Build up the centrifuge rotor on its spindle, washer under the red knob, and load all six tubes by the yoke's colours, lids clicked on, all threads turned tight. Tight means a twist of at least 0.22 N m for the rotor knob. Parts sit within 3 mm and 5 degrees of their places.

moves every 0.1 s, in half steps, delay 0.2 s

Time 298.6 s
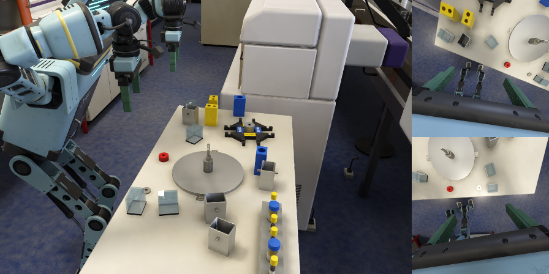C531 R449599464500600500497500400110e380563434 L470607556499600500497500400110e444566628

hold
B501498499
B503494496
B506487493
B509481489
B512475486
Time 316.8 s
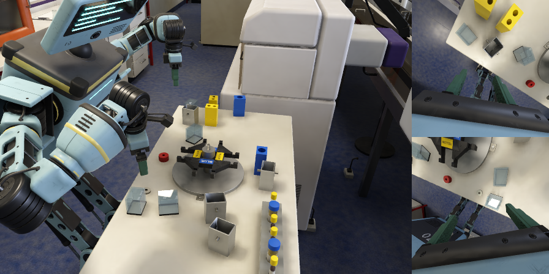C531 R453633449496594533534532411110e407615380 L468635585500600500516500401059e437597655

R497500539483480494500e546462527
R496500533483482494500e537460525
R494500526483484494500e532462523
R496500521485486495500e528466525
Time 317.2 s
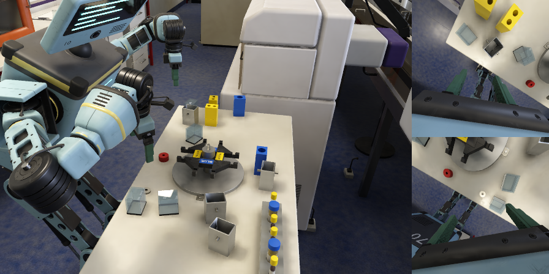C531 R453633459496598519550519415110e419606386 L468635585499600500516500401059e437597655

R496502516486488496500e524472521
R496500514488490495500e518472519
R497500511491494496500e514478515
R500500507492496498500e508478509
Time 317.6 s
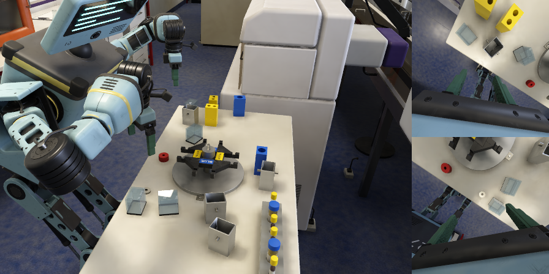C531 R452633464498600507559507420110e425599391 L468635585499600500516500401059e437597655

R499502503495496499500
hold
R500500500
hold
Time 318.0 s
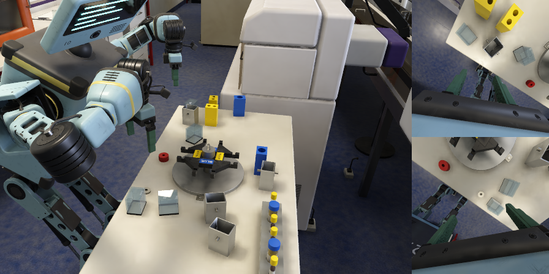C531 R451634465500600501562501422110e427595394 L468635585499600500516500401059e437597655

hold
R498520501500500500460
R498542501500500500460
R500568500500500500460
R500586500500500500460
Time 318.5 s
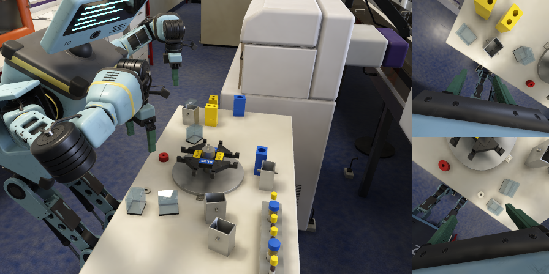C531 R451635466500600501563500422109e427595394 L468635585500600500516500401059e437597655

R498598501500500500464
R499600503e501550495
R499598503e501546497
R500588500
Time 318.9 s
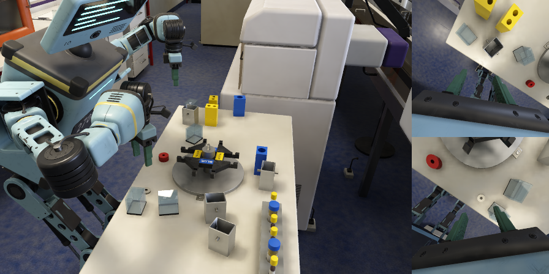C531 R451652466500600500562500422051e428605393 L468635585500600500516500401059e437597655

R500564500
R500542500501500502500
R500520500
hold
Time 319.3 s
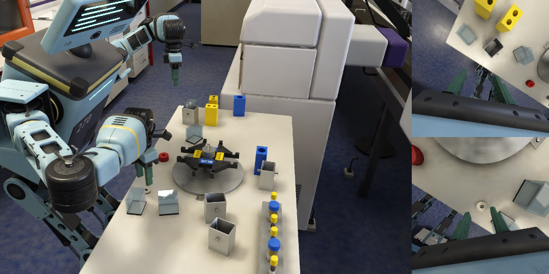C531 R451671466500600500562500422044e428614393 L468635585500600500516500401059e437597655

hold
hold
hold
R503514498
R504530495497502499500
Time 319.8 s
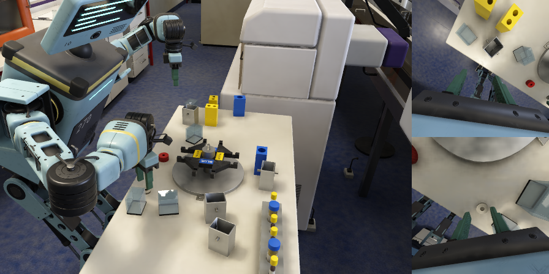C531 R451674466499600500562501422044e428616393 L468635585500600500516500401059e437597655

R503534494
R501528497
R500516500
R500506500
